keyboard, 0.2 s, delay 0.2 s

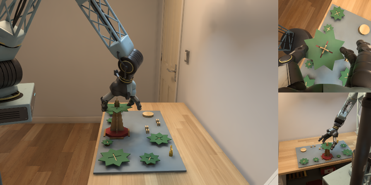R -95 371 1004, -24 85 47, 89 0 45, 103, tips 0 -66 176, 30 105 171, 0 60 178, -30 105 171. Camera 529, 1 29 96, 100 -3 0

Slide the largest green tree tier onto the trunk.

> a1 f31 x15
